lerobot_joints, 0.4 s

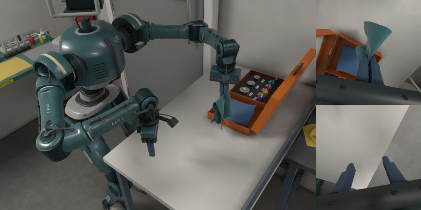R joints 78 40 -74 105 83 -100 32, 448 -158 165, 1 0 -100, 51 -86 0, 60. L joints 87 33 -76 77 85 -101 -34, 548 193 206, -1 1 -100, -98 -21 0, 3. Torso joints 374. Base. Camera 912 -644 879, -51 59 -62, 80 60 -9
{"right_j1.pos": 77.6, "right_j2.pos": 39.9, "right_j3.pos": -73.6, "right_j4.pos": 105.0, "right_j5.pos": 82.7, "right_j6.pos": -100.2, "right_j7.pos": 32.3, "right_grip.pos": 54, "left_j1.pos": 86.8, "left_j2.pos": 32.6, "left_j3.pos": -76.4, "left_j4.pos": 76.8, "left_j5.pos": 84.6, "left_j6.pos": -101.4, "left_j7.pos": -34.2, "left_grip.pos": 3, "t1.pos": 373.8, "forward.pos": 0.0, "left.pos": 0.0, "turn_left.pos": 0.0}

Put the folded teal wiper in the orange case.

{"right_j1.pos": 77.6, "right_j2.pos": 39.9, "right_j3.pos": -73.6, "right_j4.pos": 105.0, "right_j5.pos": 82.7, "right_j6.pos": -100.2, "right_j7.pos": 32.4, "right_grip.pos": 54, "left_j1.pos": 85.9, "left_j2.pos": 32.2, "left_j3.pos": -75.4, "left_j4.pos": 77.3, "left_j5.pos": 83.5, "left_j6.pos": -101.5, "left_j7.pos": -16.8, "left_grip.pos": 5, "t1.pos": 373.6, "forward.pos": -0.1, "left.pos": -0.1, "turn_left.pos": 0.0}
